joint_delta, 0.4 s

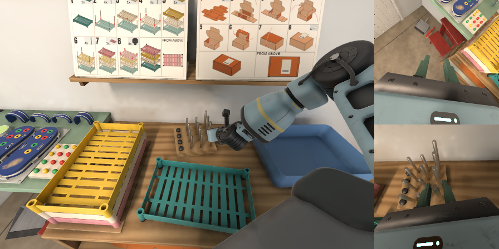R joints -48 136 23 106 6 -47 -46, 594 -388 128, 80 -17 -58, -21 -98 0, 28. L joints 82 118 -58 134 -95 51 31, 368 494 328, 61 5 -79, 8 -100 0, 35. Torso joints 449. Base. Head -27 40. Camera 164 -39 623, 68 -35 -64, -45 -89 0

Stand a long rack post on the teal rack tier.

R500500500500500500500472 B500500500 E500500
